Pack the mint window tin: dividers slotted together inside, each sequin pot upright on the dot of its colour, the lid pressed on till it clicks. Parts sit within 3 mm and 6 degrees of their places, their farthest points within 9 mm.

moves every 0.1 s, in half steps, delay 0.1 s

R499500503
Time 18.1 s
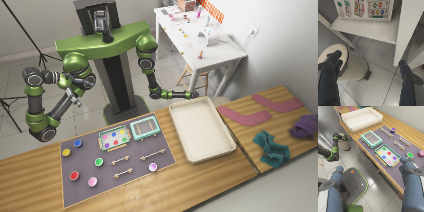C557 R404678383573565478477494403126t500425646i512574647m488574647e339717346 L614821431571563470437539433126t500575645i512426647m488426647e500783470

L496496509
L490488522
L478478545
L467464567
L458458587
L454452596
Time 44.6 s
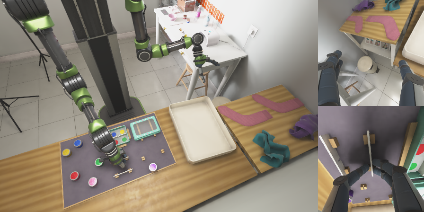C557 R456731310517598513463495593005t500488645i512510647m488511646e392665391 L593696447571564471437539432126t500575645i512426647m488426647e480670465

R498498501t500504500i500499500m500495500
R498488501t500504501m500499500
R498474501t500500499i500498499m500499499
R497460502500502500500t500503498i500494498m500496498
R492452507498508501500t500506496i500491497m500493497
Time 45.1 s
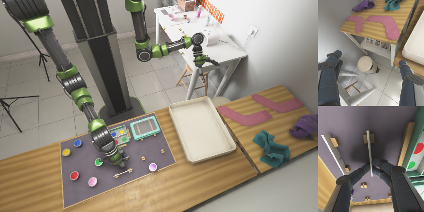C557 R456728310517598512464495593001t500491645i512509647m488509647e392666391 L593696447571564471437539432126t500575645i512426647m488426647e480670465

R486450512499520503500t500509496i500491497m500492497
R483454519499532503500i500493497
R478462522500540504500
R476470526499546505500
R474478527499548505500
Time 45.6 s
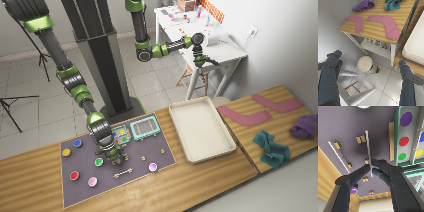C557 R453719314517598508483495598000t500492644i512507647m488507646e390667396 L593696447571564471437539432126t500575645i512426647m488426647e480670465

R475484528499548505500
R475490528499548503500
R475492528499550503500
R472496528499550503500
R474496527499550503500
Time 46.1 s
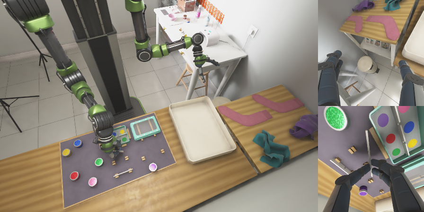C557 R448717319517599502518495598000t500492644i512507647m488507646e387668402 L593696447571564471437539432126t500575645i512426647m488426647e480670465

R472498528499550503500
R475498528498550501500
R475498528500548500500
R473500529499548498500
R472502528499548498500
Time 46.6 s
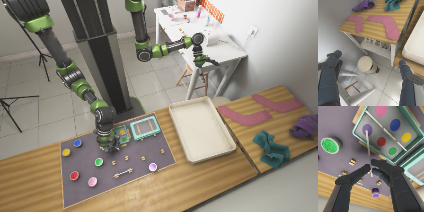C557 R443717324516599495550496586000t500492644i512507647m488507646e385669405 L593696447571564471437539432126t500575645i512426647m488426647e480670465

R472502528499550498500
R472504528499550498500
R473504529499550498500
R475508528498548497500
R475510528498548497500
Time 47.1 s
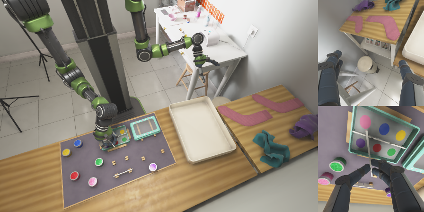C557 R438718330515598489576496564000t500492644i512507647m488507646e383670408 L593696447571564471437539432126t500575645i512426647m488426647e480670465

R474516527499548494500
R473522525500546496500
R480528521500536496500
R486530515499526498500
R492524509499514498500
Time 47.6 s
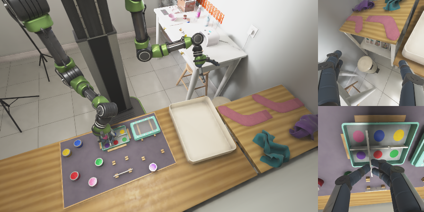C557 R434722334514598484591494540000t500492644i512507647m488507646e381670411 L593696447571564471437539432126t500575645i512426647m488426647e480670465

R496516505
R497508502
hold
hold
hold
hold
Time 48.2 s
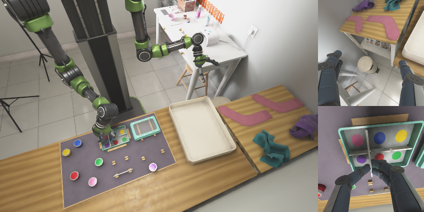C557 R433725335514598483592494538000t500492644i512507647m488507646e380670411 L593696447571564471437539432126t500575645i512426647m488426647e480670465

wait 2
R499502503501502497500
R500506504502504496500
R500512504
R499516503
R498518501
R498520501
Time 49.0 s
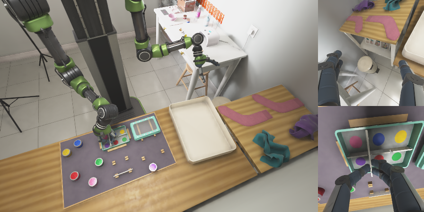C557 R434727335515598484593492536000t500492644i512507646m488507646e380670411 L593696447571564471437539432126t500575645i512426647m488426647e480670465

R498520501
R498520501
R498520501
R498520501
hold
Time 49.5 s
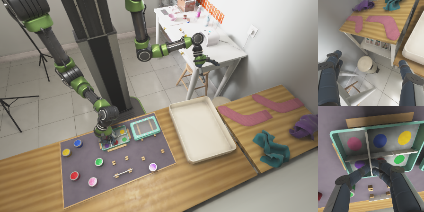C557 R434731335515598484593492536000t500492644i512507646m488508647e381670411 L593696447571564471437539432126t500575645i512426647m488426647e480670465

R498510501
hold
hold
hold
R498502501t500504498i500497499m500496498
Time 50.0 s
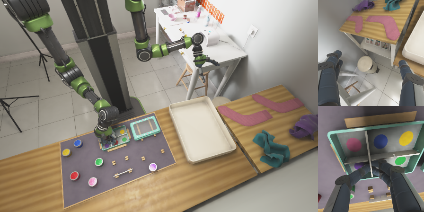C557 R434731335515598484593492536000t500492644i512507646m488508646e381670411 L593696447571564471437539432126t500575645i512426647m488426647e480670465

R498500501t500501500i500499500m500499500
Rt500499500i500501500m500501500
R498496501t500497500i500503500m500503500
R498482501t500496500i500504500m500504500
R499464498500498500500t500495500i500506500m500506500
R504446491500488500500t500496501
R511436480499478503500
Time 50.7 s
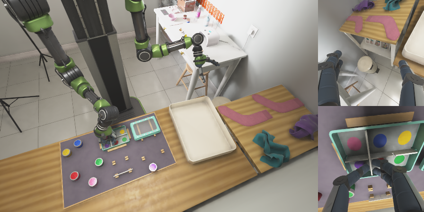C557 R434728335515598484593492536009t500487645i512512646m488513646e381670411 L593696447571564471437539432126t500575645i512426647m488426647e480670465

R520444467500464504500t500498501i500502500
R525456460501456506500
R529472455501452506500
R528482453500450504500
R530488452500450504500
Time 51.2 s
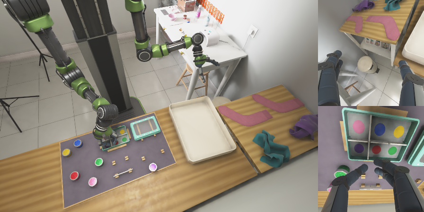C557 R439719328515598489581494559014t500484646i512515646m488515647e385669406 L593696447571564471437539432126t500575645i512426647m488426647e480670465

R529492455499448503500
R529494455501448502500
R529496455501448502500
R530496452500450500500
R528498453500450500500
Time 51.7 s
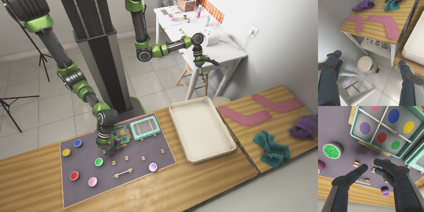C557 R445718319516599496554495584014t500484646i512515646m488515647e390668400 L593696447571564471437539432126t500575645i512426647m488426647e480670465

R528498453500450500500
R528498453499448498500
R528498453499448498500
R528498453498450497500
R529500455500450496500
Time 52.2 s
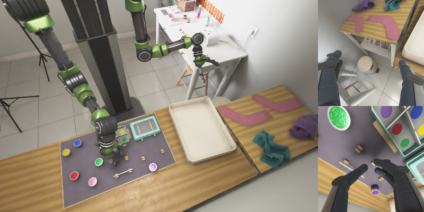C557 R452718309516599502522494597014t500484646i512515646m488515647e393666393 L593696447571564471437539432126t500575645i512426647m488426647e480670465

R531502454500450496500
R530504452500448496500
R530504452500448496500
R528508453500450496500
R526510457499452494500
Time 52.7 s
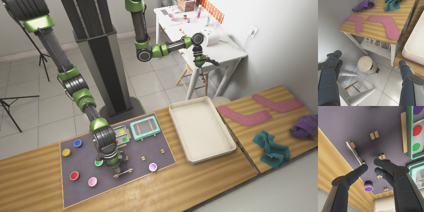C557 R458719300517598509486494599014t500484646i512515646m488515647e398661383 L593696447571564471437539432126t500575645i512426647m488426647e480670465

R521516465499462494500
R514518476499472494500
R508516486
R503508494499492498500
hold
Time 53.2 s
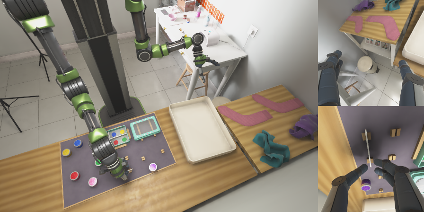C557 R462722294518598512464495593014t500484646i512515646m488515647e400658376 L593696447571564471437539432126t500575645i512426647m488426647e480670465

R498500501
hold
hold
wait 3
R498510501
R498522501
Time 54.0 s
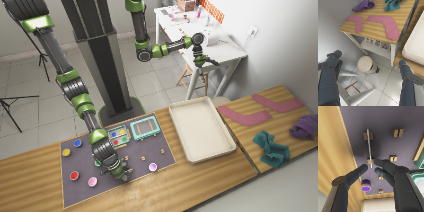C557 R462723294517598512463495593014t500484646i512515646m488515647e400658376 L593696447571564471437539432126t500575645i512426647m488426647e480670465

R500532500
R500534500
R499532498
R497528499
hold
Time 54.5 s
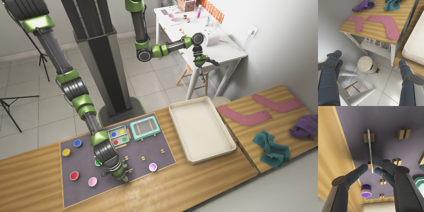C557 R463729294517598512463495593014t500484646i512515646m488515647e401657375 L593696447571564471437539432126t500575645i512426647m488426647e480670465

R497508502
hold
hold
hold
R498500501t500504500i500496500m500496500 L489500488501502502500t500496500i500504500m500504500
Rt500505500m500495500 L478502471502506503500t500488500i500512500m500512500
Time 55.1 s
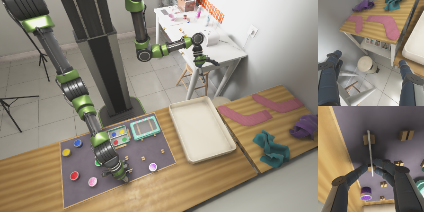C557 R462730294517598512463495593014t500484646i512515646m488515647e401657375 L593696447571564471437539432126t500575645i512426647m488426647e480670465

R498502501t500505500i500495500 L460506442503510505500t500488500i500512500m500512500
Rt500505500i500495500m500495500 L445508421507514508500t500489500i500511500m500511500
R498500501t500505500i500495500m500495500 L431512401508518509500t500489500i500511500m500511500
R498498501t500505500i500498500m500495500 L425514391506520510500t500489500i500511500m500511500
R498488501t500501500m500499500 L422514386506522510500t500489500i500511500m500511500
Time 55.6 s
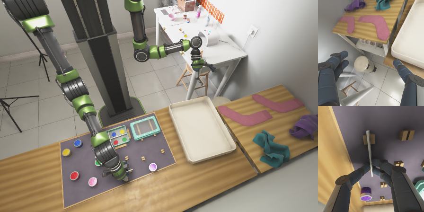C557 R462731294517598512463495593001t500491646i512509647m488509647e401657375 L584698433566568468430538439096t500558646i512444647m488444647e475670464

R498476501t500504497i500496498m500497498 L420516382506522510500t500489500i500511500m500511500
R498460504500502500500t500508496i500493497m500494497 L420514382506522510500t500489500i500511500m500511500
R496452509500508500500t500510495i500492496m500492496 L419516385504522511500t500489500i500511500m500511500
R491448521501518502500 L419514385504524511500t500489500i500511500m500511500
R487452533500530504500 L421514384504524511500t500497500i500503500m500503500
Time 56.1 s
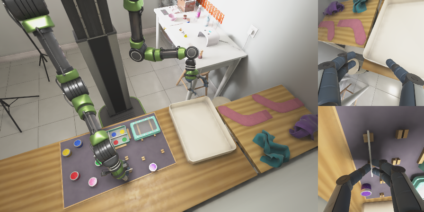C557 R462725294518598512465495594000t500493645i512508646m488508646e400659377 L569702409555574462420535452064t500541646i512460647m488460647e471670466

R484462544500540504500 L421514384503524510500t500498500i500502500m500502500
R482470549499546505500 L421514384502524511500t500497499i500502499m500502499
R481478550500548504500 L421516384502524511500t500492499i500506499m500506499
R481484550500548504500 L421516384502524511500t500498500i500502500m500502500
R481490550500550504500 L420516382501524509500t500495499i500505500m500505500
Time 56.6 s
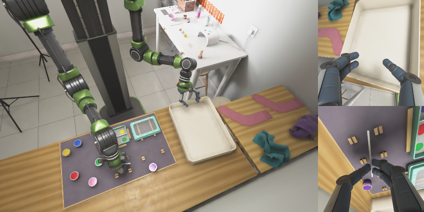C557 R459718303517598507493494600000t500493645i512508646m488508646e397663387 L553705385543579456411530467050t500533645i512466646m488466646e475670464

R482494552500550504500 L420514382499524510500t500502500i500499500m500499500
R480496553499550503500 L420514382498524508500i500499500m500499500
R480496553499550503500 L421514384498524508500
R479496551498550501500 L421514384498526508500
R481498550498550501500 L421516384498526508500
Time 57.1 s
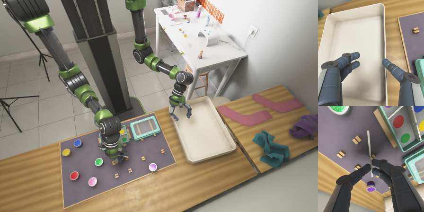C557 R455717313517599500528495596000t500493645i512508646m488508646e394666395 L537709361531581450405525482051t500534645i512466646m488466646e481670456

R481498550498548501500 L421516384498526508500
R482500552500548500500 L421516384497524506500
R482500552499548498500 L421514384495524507500
R480502553499550498500 L421514384495524507500
R480502553499550498500 L421514384495524507500
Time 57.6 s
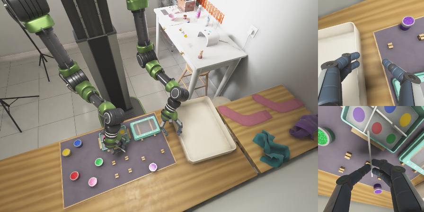C557 R452717323516599493558496581000t500493645i512508646m488508646e391668401 L521712337518581445402520498051t500535645i512466646m488466646e487667442

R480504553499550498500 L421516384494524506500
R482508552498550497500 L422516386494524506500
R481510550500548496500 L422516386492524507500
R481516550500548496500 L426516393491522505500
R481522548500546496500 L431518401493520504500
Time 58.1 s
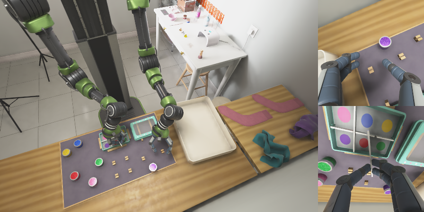C557 R448718333515598487582495556000t500493645i512508646m488508646e388669406 L506716313505580440402516513051t500535645i512466646m488466646e490659423

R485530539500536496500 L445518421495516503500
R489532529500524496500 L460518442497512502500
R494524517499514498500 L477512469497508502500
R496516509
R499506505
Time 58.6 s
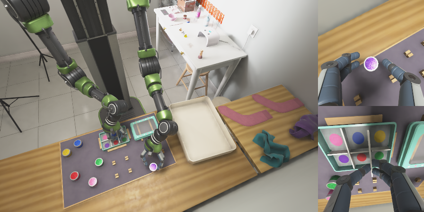C557 R446724339514598483592493538000t500493645i512508646m488508646e386669408 L496720299498578437404515522051t500535645i512466646m488466646e491652411

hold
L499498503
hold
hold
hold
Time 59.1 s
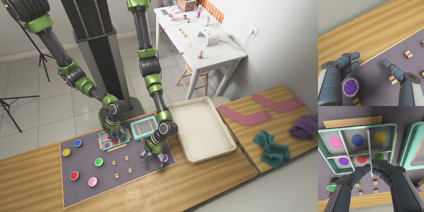C557 R446725339514598483592493537000t500493645i512508646m488508646e386669408 L496720299497578437404515523051t500535645i512466646m488466646e491651410

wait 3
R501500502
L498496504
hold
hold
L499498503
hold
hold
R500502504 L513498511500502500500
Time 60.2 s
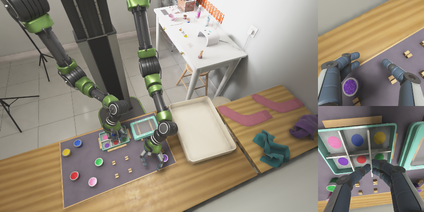C557 R446725339514598483592493537000t500493645i512508646m488508646e386669408 L496720299497578437404515523051t500535645i512466646m488466646e491652411

R500506504499500503500 L527498523500506500500
R501512506 L548498539500510500500
R500516504 L560498548500512500500
R501518502 L568500553500514500500
R499518503 L567504551500514500500
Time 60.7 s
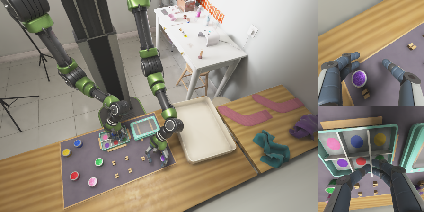C557 R446727340513598483593495538000t500493645i512508646m488508646e386669408 L505720306493578437405515528051t500535645i512466646m488466646e495653414

R498518501 L553518543
R498520501 L536532530502508499500
R498520501 L519542517
R498520501 L508540507
L502528503500500500500
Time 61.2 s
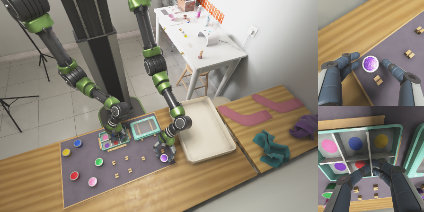C557 R446731340513598483593495537000t500493645i512508646m488508646e386669408 L513726312490578438407515534051t500535645i512466646m488466646e499652414

hold
L499506503
R499504503
hold
L498498501
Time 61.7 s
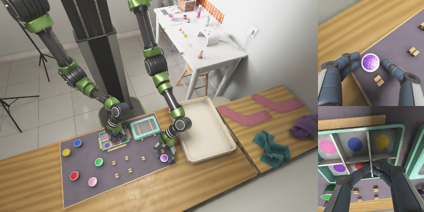C557 R446731340513598483593495538000t500493645i512508646m488508646e386669408 L513728312490578438407515534051t500535645i512466646m488466646e499651413

hold
Rt500506498i500495499m500494498 Lt500496500i500504500m500504500
R498502501t500502499i500498499m500498499 L498500501i500505500m500505500
R498498501t500499500i500501500m500501500 Lt500495500
Rt500498500i500502500m500502500 Lt500495500i500505500m500505500
R498496501t500497500i500503500m500503500 Lt500498500i500501500m500501500
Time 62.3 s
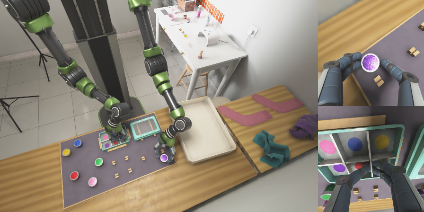C557 R446731340513598483593495538001t500491645i512510646m488510646e386669408 L513728312490578438407515534041t500530645i512471646m488471646e499651413

R498484501t500496500i500504500m500504500 Lt500495499i500504499m500504499
R497466499500502500500t500494500i500505500m500505500 L499498503t500492498i500506499m500507499
R489446493498514497500i500503500m500503500 Lt500491498i500507499
R477432481494526494500t500495500i500504500m500504500 Lt500492498i500506499m500509498
R457434462489532488500t500488500i500511500m500511500 Li500504499m500511498
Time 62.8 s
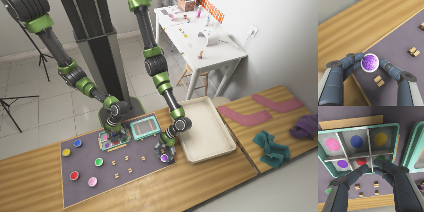C557 R445724338513597481594494532013t500485645i512515646m488515646e386669408 L513728312490578438407515534033t500525645i512478645m488471647e499651413

R437444444482532485500t500481500i500519500m500519500 Lt500494499i500502500m500509498
R419462429477528484500t500483500 Lt500496500i500500501m500508499
R412476419472524484500 Lt500498500i500498501m500507499
R409484419471524482500t500496500i500505500 Lt500499500i500497501m500506499
R413490421471526482500 L498496501t500499500m500505499
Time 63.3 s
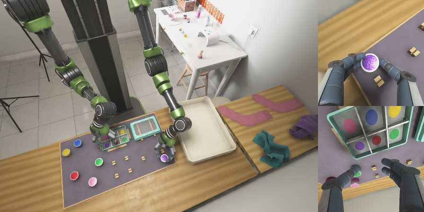C557 R430717324519591464598486515051t500466645i512533646m488533646e380670411 L513728312490578438407515534034t500526645i512478646m488472647e500651413

R428492435479530480500 L498484501t500499500i500497500m500504499
R447494452487536478500 L497466502t500499500
R468496472499550470500 L487446505500502500500i500498500
R484498488509564464500 L471436510t500499500m500503500
R494498497517584453500 L445436516500504500500m500504499
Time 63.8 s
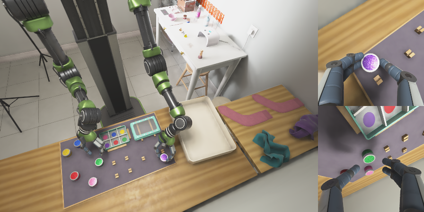C557 R420716314522585452594469488051t500465645i512534646m488534646e378670412 L511721312490578438407515534037t500527646i512475646m488472647e497654416

R498498501523598445500 L418448522500506500500t500498499
R498498501527608438500 L395464526500508500500
R498498501529612435500 L381480530500510500500
R498498501531614434500 L371490533500510500500t500495499i500502500m500505499
R498498501531614434500 L367496533500512500500t500493499i500504500m500507499
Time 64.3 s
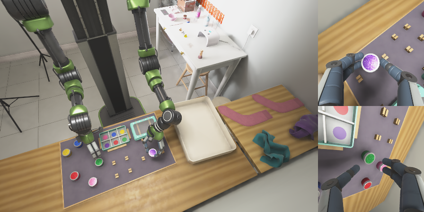C557 R420715314522584451543446427051t500465645i512534646m488534646e380670407 L491715317487578439409515539036t500527645i512475646m488472646e487661426

R499498503529604439500 L367498533500512500500t500492498i500504499
R497498502524592447500 L367498533498512501500t500494499
R489500493521574456500 L368498535499510503500t500497499i500499500m500506499
R475502480515558461500 L366498536499510503500t500499500m500506499
R454504457510546466500 L366498536500512500500i500497501m500505499
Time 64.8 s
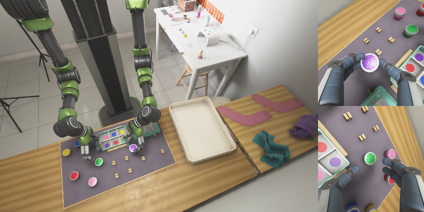C557 R419716313522585452473458414051t500465645i512534646m488534646e378670407 L464714323482578440412515545034t500526645i512478646m488472647e479665434

R434506439508540465500 L367500533500512500500t500499500
R418506423506536466500 L368502532500512500500t500499500m500504499
R411508415507536464500 L373504532498510501500i500498500
R410510413507534464500 L382514532498510501500t500499500m500503499
R416512419508534465500 L396522528498508501500
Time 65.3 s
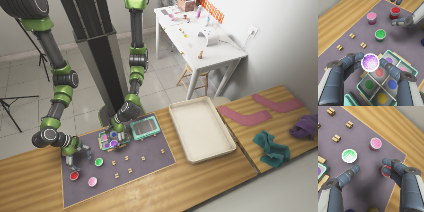C557 R404717298529581450442473423051t500465645i512534646m488534646e376669399 L438715329478578441416515552036t500527646i512475646m488472647e472667439

R432514438507530473500 L422530522
R452514456506526478500 L451534515499504503500
R473512477 L477526509t500497499i500501500m500504499
L491514505
hold
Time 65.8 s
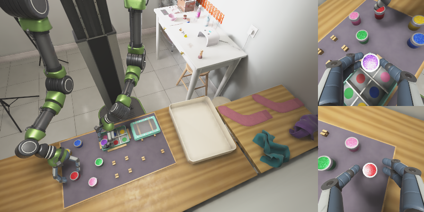C557 R394720288533579448428486432051t500465645i512534646m488534646e373667391 L427721332476578442417515554036t500527646i512475646m488472647e470667440

hold
Li500501500m500505499
R499498503500500500500 Lt500497499
hold
hold
hold
